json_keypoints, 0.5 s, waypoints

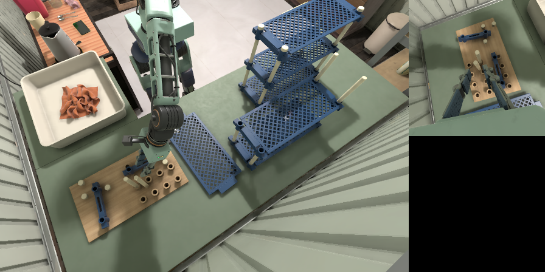R 606 -359 1026, -3 -49 -87, -100 5 0, 35. Base. Camera 887 -286 1738, -34 23 -91, 53 84 1
{"arm": {"points": [609.9, -300.2, 1130.2, 633.9, -360.9, 1025.7, 578.6, -357.9, 1026.0]}, "base": [0.0, 0.0, 0.000]}

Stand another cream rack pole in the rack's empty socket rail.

{"arm": {"points": [609.6, -341.1, 1104.7, 631.5, -403.7, 1001.0, 576.3, -398.3, 1000.9]}}
